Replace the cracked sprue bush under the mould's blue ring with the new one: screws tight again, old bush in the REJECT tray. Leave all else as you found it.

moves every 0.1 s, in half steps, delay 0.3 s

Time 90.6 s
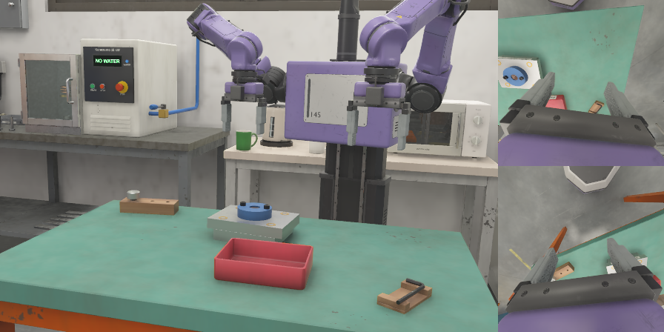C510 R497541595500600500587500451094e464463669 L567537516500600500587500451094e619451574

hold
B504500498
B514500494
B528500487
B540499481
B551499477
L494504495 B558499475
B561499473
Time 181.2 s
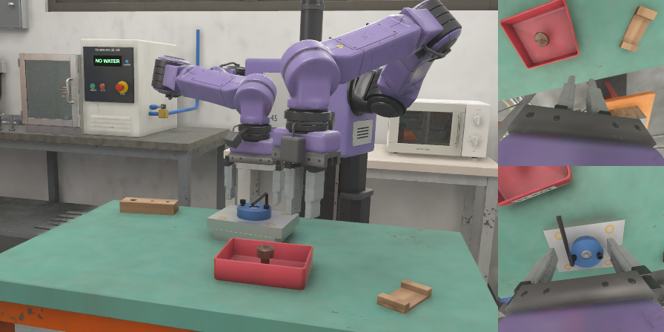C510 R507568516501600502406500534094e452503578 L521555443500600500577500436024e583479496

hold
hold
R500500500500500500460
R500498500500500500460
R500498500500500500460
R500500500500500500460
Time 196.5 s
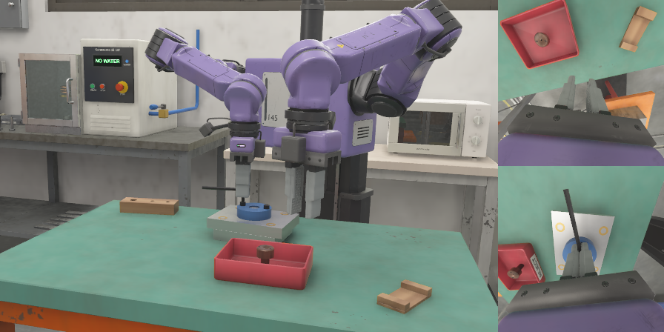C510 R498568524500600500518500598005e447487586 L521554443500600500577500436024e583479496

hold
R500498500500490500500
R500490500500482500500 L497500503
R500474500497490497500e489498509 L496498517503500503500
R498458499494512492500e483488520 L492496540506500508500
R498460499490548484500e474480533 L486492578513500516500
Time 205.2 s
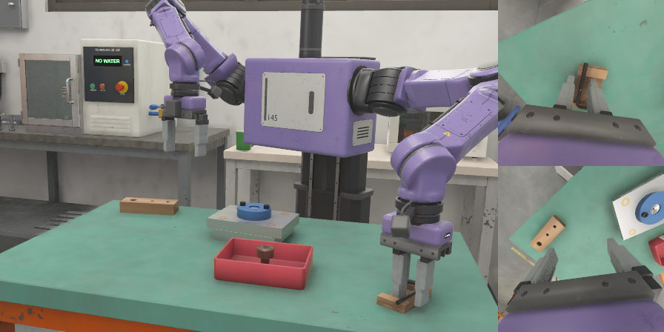C510 R463548548500600499577500437094e441460622 L565587439500600500429500570026e618504497

L499486502
L500472500
L500442500e516498509
L500416500
L502400501
L502398501500500500540
L500416500500500500540
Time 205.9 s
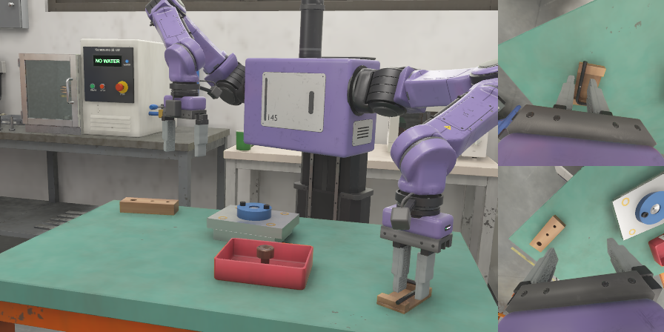C510 R463548548500600499577500437094e441460622 L565581439500600500429500570026e621503499

L500440500501500498540
L500468500501500498537
hold
hold
hold
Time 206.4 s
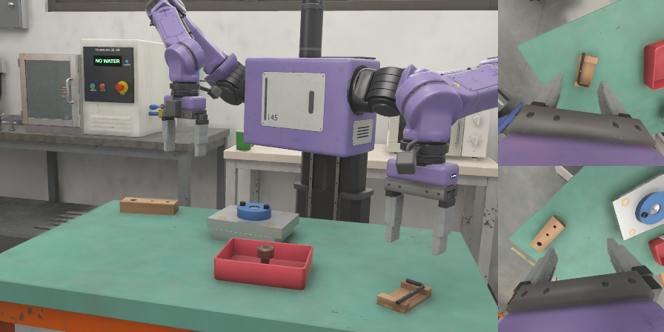C510 R463548548500600499577500437094e441460622 L565563439500600500429500570066e622500500

hold
hold
hold
hold
hold
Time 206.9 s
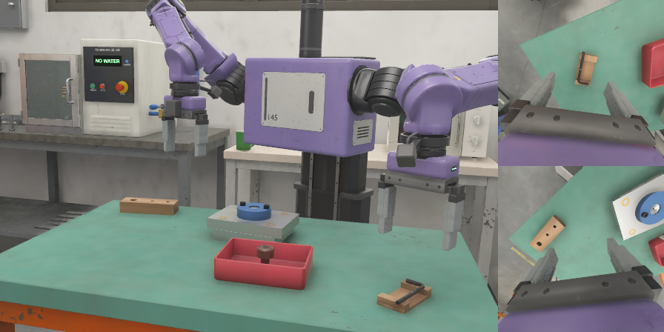C510 R463548548500600499577500437094e441460622 L565562439500600500429500570094e622500500

hold
hold
hold
hold
hold
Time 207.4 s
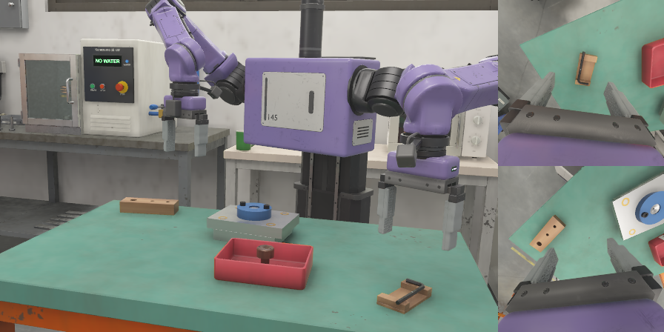C510 R463548548500600499577500437094e441460622 L565562439500600500429500570094e622500500

done
